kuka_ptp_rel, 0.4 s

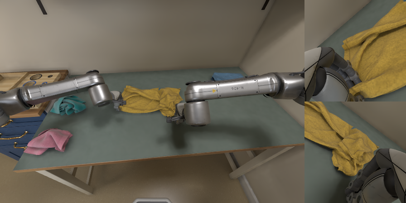R joints 73 55 -81 128 -140 81 -84, 507 -128 821, 3 0 -100, 100 0 3, 0, tips 17 42 133, 25 52 135, 7 54 135, -12 55 131. L joints 57 58 -63 108 -140 68 -112, 619 189 795, 4 0 -100, -100 1 -4, 17, tips 16 -36 133, 25 -68 134, 7 -71 134, -12 -70 131. Torso joints 647. Base. Head 0 46. Camera 135 0 1347, 69 0 -72, 0 -100 0

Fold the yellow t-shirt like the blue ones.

R: PTP_REL {A1 0.00, A2 -0.01, A3 0.00, A4 -0.05, A5 0.02, A6 -0.03, A7 -0.03}
R: GRIP(0.4)
R: SET_thumb({thumb_x -1.0, thumb_y -0.9, thumb_z -0.2})
L: PTP_REL {A1 0.00, A2 -0.01, A3 -0.01, A4 -0.06, A5 0.02, A6 -0.03, A7 -0.03}
L: GRIP(39.9)
L: SET_thumb({thumb_x -1.0, thumb_y 6.6, thumb_z -0.3})
L: SET_index({index_x -0.3, index_y -5.3, index_z -0.1})
L: SET_middle({middle_x -0.1, middle_y -2.6, middle_z 0.3})
L: SET_ring({ring_x 0.0, ring_y -1.4, ring_z 0.0})
